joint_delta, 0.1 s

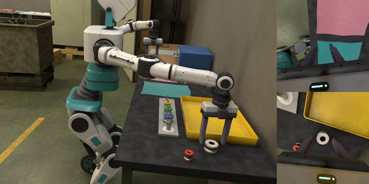R joints 91 54 -93 33 -88 89 -111, 521 -607 43, 0 -1 -100, 100 0 0, 79. L joints 108 60 -90 123 -73 98 -26, 360 241 152, 0 0 -100, 100 0 0, 55. Torso joints 281. Base. Camera 122 -1426 567, 9 93 -36, 100 -7 7

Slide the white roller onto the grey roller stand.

R473500504500507476500500 B500500500
